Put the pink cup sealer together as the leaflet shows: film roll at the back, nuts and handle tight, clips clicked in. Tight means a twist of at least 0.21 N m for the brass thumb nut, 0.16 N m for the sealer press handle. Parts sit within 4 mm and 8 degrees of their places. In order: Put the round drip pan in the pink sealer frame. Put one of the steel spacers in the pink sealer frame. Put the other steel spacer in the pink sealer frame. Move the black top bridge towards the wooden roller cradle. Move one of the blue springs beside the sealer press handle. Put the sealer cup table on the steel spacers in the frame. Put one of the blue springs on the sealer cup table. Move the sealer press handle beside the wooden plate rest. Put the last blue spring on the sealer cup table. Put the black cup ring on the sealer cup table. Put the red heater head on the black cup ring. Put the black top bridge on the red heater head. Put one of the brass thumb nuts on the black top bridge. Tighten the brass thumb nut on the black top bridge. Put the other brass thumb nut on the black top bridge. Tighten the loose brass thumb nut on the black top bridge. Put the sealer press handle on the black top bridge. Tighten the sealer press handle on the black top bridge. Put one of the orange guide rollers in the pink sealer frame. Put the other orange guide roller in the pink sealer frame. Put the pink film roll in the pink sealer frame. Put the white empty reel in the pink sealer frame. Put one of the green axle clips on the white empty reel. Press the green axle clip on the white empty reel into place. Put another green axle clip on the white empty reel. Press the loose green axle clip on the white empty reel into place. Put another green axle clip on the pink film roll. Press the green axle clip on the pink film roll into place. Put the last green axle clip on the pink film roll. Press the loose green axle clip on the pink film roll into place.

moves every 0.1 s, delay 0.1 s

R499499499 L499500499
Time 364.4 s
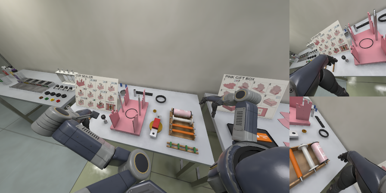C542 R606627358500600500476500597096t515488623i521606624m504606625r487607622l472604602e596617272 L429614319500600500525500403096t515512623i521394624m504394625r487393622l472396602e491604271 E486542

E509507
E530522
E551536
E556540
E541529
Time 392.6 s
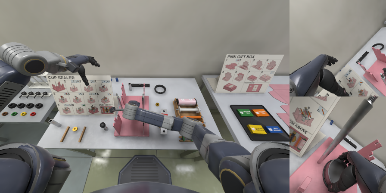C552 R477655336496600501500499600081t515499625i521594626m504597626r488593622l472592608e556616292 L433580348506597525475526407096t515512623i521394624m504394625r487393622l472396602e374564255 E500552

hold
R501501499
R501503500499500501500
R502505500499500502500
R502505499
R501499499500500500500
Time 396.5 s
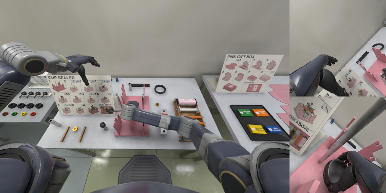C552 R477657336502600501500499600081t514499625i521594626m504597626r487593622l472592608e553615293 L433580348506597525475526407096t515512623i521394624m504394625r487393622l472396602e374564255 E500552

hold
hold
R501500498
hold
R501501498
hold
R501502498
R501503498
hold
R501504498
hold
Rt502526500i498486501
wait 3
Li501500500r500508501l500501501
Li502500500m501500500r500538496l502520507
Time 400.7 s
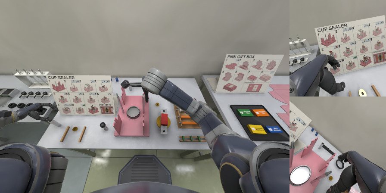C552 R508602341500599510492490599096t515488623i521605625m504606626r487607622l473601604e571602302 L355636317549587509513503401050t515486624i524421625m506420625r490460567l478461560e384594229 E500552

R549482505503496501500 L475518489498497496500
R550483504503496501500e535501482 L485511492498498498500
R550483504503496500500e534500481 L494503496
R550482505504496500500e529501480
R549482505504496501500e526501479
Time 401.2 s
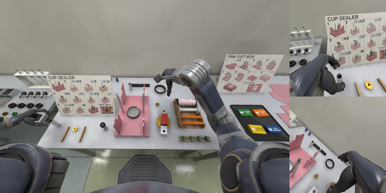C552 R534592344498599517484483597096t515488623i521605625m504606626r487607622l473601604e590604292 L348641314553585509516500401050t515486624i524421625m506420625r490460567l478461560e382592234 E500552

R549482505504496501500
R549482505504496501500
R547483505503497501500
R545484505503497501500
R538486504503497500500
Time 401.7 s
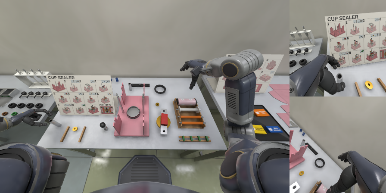C552 R560583348494597523477476594096t515488623i521605625m504606626r487607622l473601604e600603282 L348641314552585509516500401050t515486624i524421625m506420625r490460567l478461560e381592234 E500552

R529490502502498500500
R518494501501499500500
R508497500
R502499499
hold
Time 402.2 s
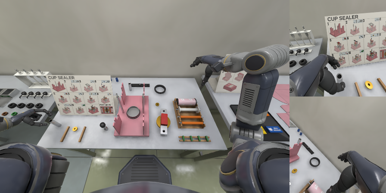C552 R568580349494597525475475593096t515488623i521605625m504606626r487607622l473602604e603602280 L348641314552585509516500401050t515486624i524421625m506420625r490460567l478461560e381592234 E500552

hold
hold
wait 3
L501512500t500495500i500504500m500503500
L501523500t500488500i500512500m500511500
L501525500t500488500i500512500m500511500
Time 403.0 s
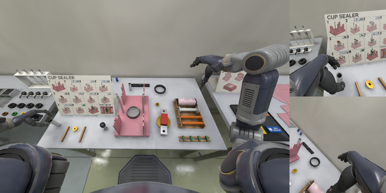C552 R568580349494597525475475593096t515488623i521605625m504606626r487607622l473602604e603602280 L348647314553585509516500401041t515481624i524425625m506424625r490460567l478461560e382594236 E500552

L501520500t500490500i500512500m500511500
L501511499t500491500i500512500m500511500
Lt500491500i500505500m500511500
Lt500500501i500503500m500504500
Lt500496499i499503499m500501499r500500499l500500499
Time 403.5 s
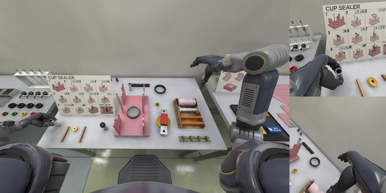C552 R568580349494597525475475593096t515488623i521605625m504606626r487607622l473602603e603602280 L348652314552585509516500401019t515472625i524438626m506437626r490460567l478461560e383596238 E500552

Lt501486495i499508497m500505496r500500497l501500497
Lt502476491i498512496m500509495
Lt502476491i498512496m500511495r500500497l501499497
Rl499502499 Lt502476491i498513496m500512495r500500497l501500497
Lm499513495r500500497l501500498
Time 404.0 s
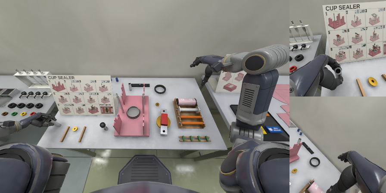C552 R568580349494597525475475594096t515488623i521605625m504606626r487607622l473603603e603602279 L348652314552585509516500401015t515469624i524440625m506437625r490460563l479460556e383596238 E500552

Lr500500497l500500498
Li497511496r500500497l500500498
hold
Lr500499497l500499498
hold
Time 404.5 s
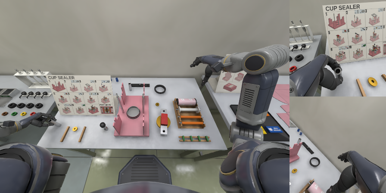C552 R568580349494597525475475593096t515488623i521605625m504606626r487607622l472604602e603602279 L348652314552585509516500401015t515469624i524441625m505437625r490460558l479460553e383596238 E500552

L501499500
Lr499499499l500499499
hold
L501499499
Lr500498499l500499499
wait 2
L506483500
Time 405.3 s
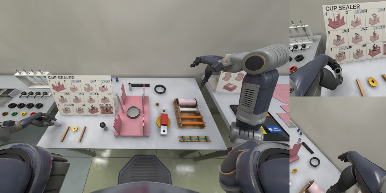C552 R568580349494597525475475593096t515488623i521605625m504606626r487607622l472604602e603602280 L348652314552585509516500401015t515469624i524441625m505437625r490457556l478458551e383596238 E500552

L513468502500500501500e499494480
L526464504500501501500e502496474
L538467506500502501500e506501475
L544470508e507503479
L546471508500502500500e505501483
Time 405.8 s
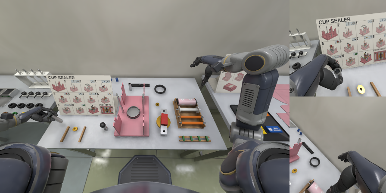C552 R568580349494597525475475594096t515488623i521605625m504606626r487607622l472604602e603603279 L363636317551586508515500401014t515469624i524441625m505437625r490457556l478458551e385596226 E500552

L547472508501503500500e503500487
L546472508e502498490
L546472508500502500500e500496494
L546472508500502501500e498494498
L546473509500502501500e495492502
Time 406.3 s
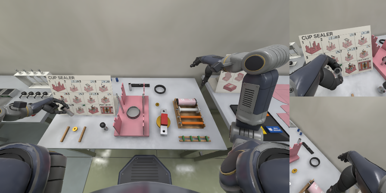C552 R568580349494597525475475594096t515488623i521605625m504606626r487607622l472604602e602603279 L388621322550587506511500401014t515469624i524441625m505437625r490457556l478458551e386594220 E500552

L546473508500502500500e493490505
L546472508500503500500
L545472508
L545472508500502500500
L546473508500502501500e488483520
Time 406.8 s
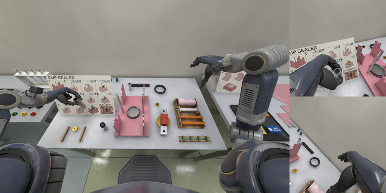C552 R568580349494597525475475594096t515488623i521605625m504606626r487607622l472604602e602603279 L413607327549587503507500400014t515469624i524441625m505437625r490457556l478458551e381588226 E500552

L546473508501502501500e487478523
L546472508501502500500
L545472508500502500500
L545473508500502501500
L546473508500502500500e495472543
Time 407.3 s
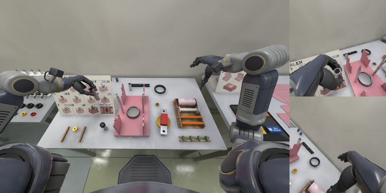C552 R568580349494597525475475594096t515488623i521605625m504606626r487607622l472604602e602603279 L438592332547588502503500400014t515469624i524441625m505437625r490457556l478458551e375576243 E500552

L545473508500502500500e498470544
L543478507500502500500e503472544
L540486506500502500500e506479540
L526500504e504492523
L511512501
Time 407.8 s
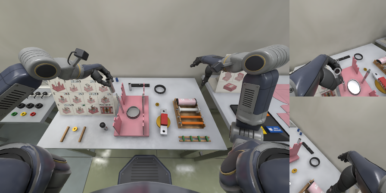C552 R568580349494597525475475594096t515488623i521605625m504606626r487607622l472604602e602602279 L459584336546589500500500400014t515468624i524441625m505437625r490457556l478458551e375563263 E500552

L502511499501500500500
hold
hold
hold
hold
hold
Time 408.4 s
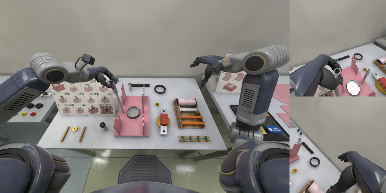C552 R568580349494597525475475594096t515488623i521605625m504606626r487607622l472604602e602603279 L460587336547589500500500400014t515468624i524441625m505437625r490457556l478458551e376565263 E500552

hold
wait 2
L501504498
L502510498501500501500
L502512498
L501511498
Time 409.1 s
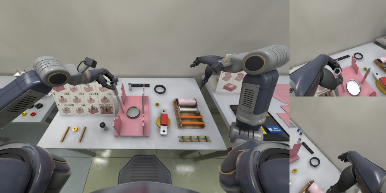C552 R568580349494597525475475594096t515488623i521605625m504606626r487607622l472604602e602603279 L460591336546589501500501400014t515468624i524441625m505437625r490457556l478458551e376567262 E500552

L500511498
L500510499
L500506499
hold
hold
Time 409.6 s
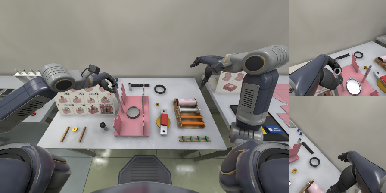C552 R568580349494597525475475593096t515488623i521605625m504606626r487607622l472604602e602603279 L460595336546589501500501400014t515468624i524441625m505437625r490457556l478458551e376570262 E500552

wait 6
L500500499500500501500
L500503499501500502500
L500504499501500502500
L500505499
L501505499e500501500
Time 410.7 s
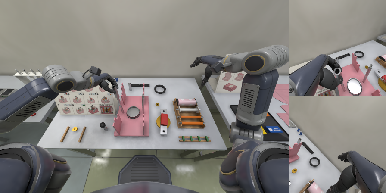C552 R568580349494597525475475594096t515488623i521605625m504606626r487607622l472604602e602603279 L460597336544590502500502400014t515468624i524441625m505437625r490457556l478458551e376571262 E500552

L500503499t502478492i498512496m500514494e500499500
hold
hold
hold
hold
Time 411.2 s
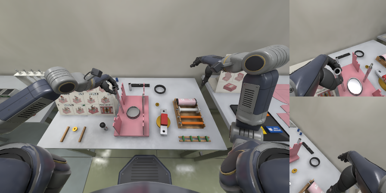C552 R568580349494597525475475593096t515488623i521605625m504606626r487607622l472604602e602603279 L460598336544590502500502400014t515469624i524441625m505437625r490457556l478458551e376570262 E500552

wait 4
L500502498
L500514498
L500528499
L500536499e503522492
L499539499e504522491
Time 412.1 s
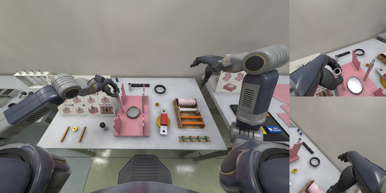C552 R568580349494597525475475594096t515488623i521605625m504606626r487607622l472604602e602603279 L460609336544590501500502400014t515469624i524441625m505437625r490457556l478458551e377577259 E500552

L499540499e505523491
L499541499e506523491
L499540499e507522491
L499540499e508522491
L499539499e508520492
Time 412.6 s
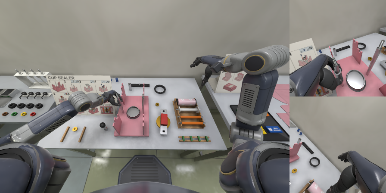C552 R568580349494597525475475594096t515488623i521605625m504606626r487607622l472604602e602603279 L460632336544590501499502400014t515469624i524441626m505437625r490457556l478458551e380590254 E500552

L499536499e508518493
L499528499e506514495
L499519499e504509497
L499509499e502504499
Le501501500
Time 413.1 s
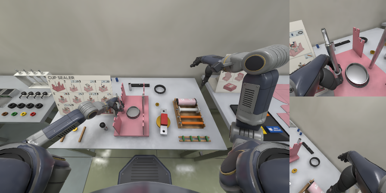C552 R568580349494597525475475593096t515488623i521605625m504606626r487607622l472604602e602603279 L460645336544590502500502400014t515469624i524441626m505438625r490457556l478458551e383596251 E500552

hold
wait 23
L500499499t500480493i497511496m500512495
L501499499t500491498i499505499m500506498
Lt500501500i500499500m500499500
L501499499t500501500i501498500m500498500
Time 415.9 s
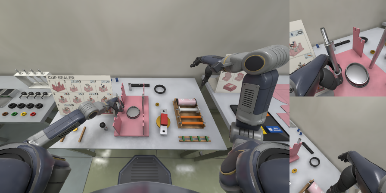C552 R568580349494597525475475594096t515488623i521605625m504606626r487607622l472604602e602603279 L460645336544590502500502400016t515470624i524440626m505437625r490457556l478458551e383597251 E500552

L501499499t500502500i500497500m500497500
Lt500503500i500496500m500497500
Lt500509500i500488500m500491500r500501502l500501501
Lm500493500r500500504l501503503
Li499492500m501495500r500501504l500502504
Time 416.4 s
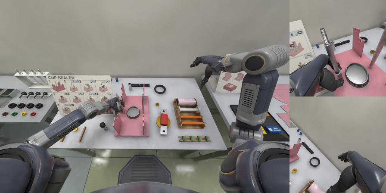C552 R568580349494597525475475593096t515488623i521605625m504606626r487607622l472604602e602603279 L460645336544590502500502400034t515478624i524429626m505428625r490458558l478459552e384597251 E500552

Lt500502500r500502506l501501506e503505498
Lr500502505l501501505e510517492
Lr500500503e516526488
Lr500500502l500500502e519528487
Lr500500502e522527488
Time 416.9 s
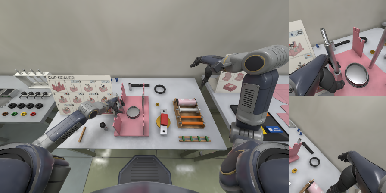C552 R568580349494597525475475593096t515488623i521605625m504606626r487607622l472604602e602603279 L460645336544590502500502400038t515480624i523427626m506427625r490459564l479461558e390606246 E500552

Ll500500501e524527489
Le522522491
hold
hold
hold
